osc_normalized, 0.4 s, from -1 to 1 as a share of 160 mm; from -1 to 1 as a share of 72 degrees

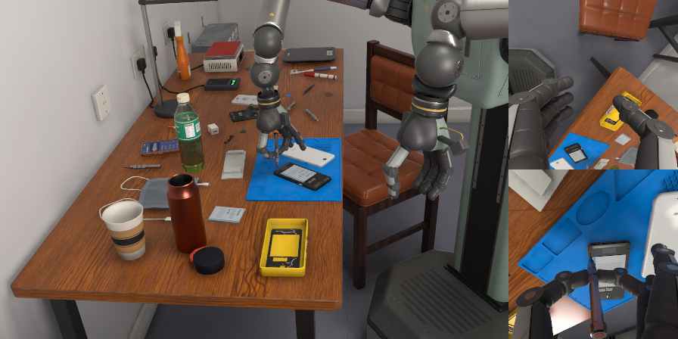R 502 -213 62, -4 9 -100, -93 -37 1, 5, tips 0 -13 129, 23 81 144, 0 10 131, -23 81 144. L 472 291 216, 18 0 -98, 98 -2 18, 52, tips 0 36 145, 23 -34 146, 0 -34 146, -23 -34 146. Base. Camera 1056 971 770, -33 -80 -49, -90 42 -8

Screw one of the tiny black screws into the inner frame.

[0.001, -0.014, -0.005, 0.000, 0.000, 0.000, 1.00, 0.000, 0.000, 0.000, 0.000, 0.000, 0.000, 0.000, 0.000, 0.000, 0.000, 0.000, 0.000, 0.000, 0.000, 0.000, 0.000, 0.000, 0.000, 0.17, 0.000, 0.000, 0.000, 0.000, 0.000, 0.000, 0.000, 0.000, 0.000, 0.000, 0.000, 0.000, 0.000, 0.000, 0.000]
